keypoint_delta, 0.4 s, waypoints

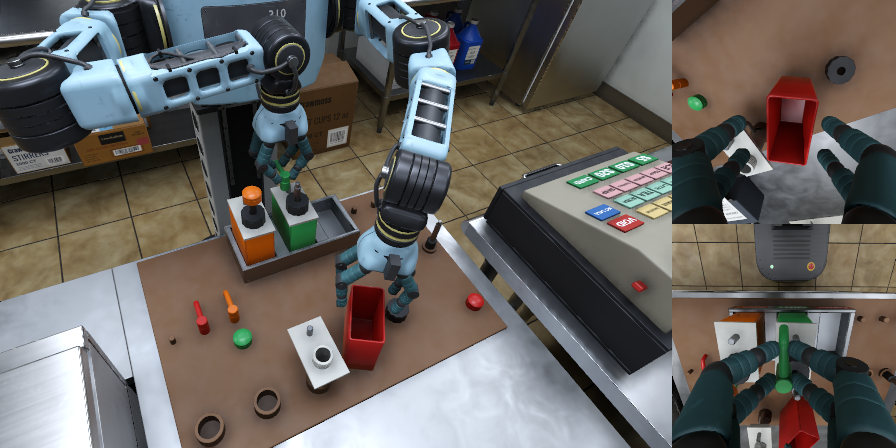R -52 500 561, 0 100 -1, 89 0 47, 4, tips 18 -10 129, 19 10 129, -19 14 130, -19 -15 130. L 103 552 343, -12 99 -11, 99 11 -2, 69, tips 18 43 131, 19 -43 131, -19 -43 131, -19 42 131. Base. Camera 703, 7 75 66, 100 -9 0

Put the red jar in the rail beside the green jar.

R502506516504500502496500498t500508497i500487494m500478489r500522490 L500520500504500500496500500t500500500i500499500m500500500r500500500 B500501500
